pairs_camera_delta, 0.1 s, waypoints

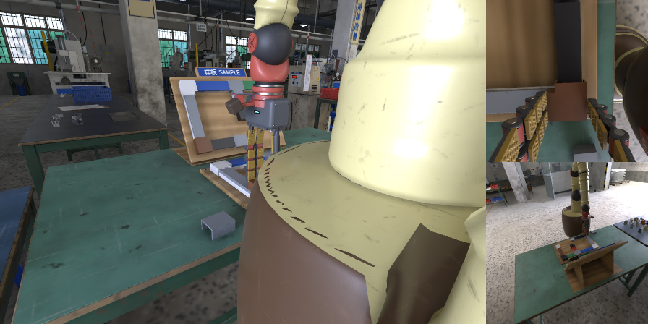R 47 33 562, -2 93 36, 55 31 -77, 53. Base. Camera 307, 2 -93 -36

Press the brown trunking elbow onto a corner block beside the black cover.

position x=+0 y=+7 z=+3 rotation rx=+0.1 ry=-0.2 rz=-0.1 grip=-9 | base forward=+0 left=+1 turn_left=+0.0
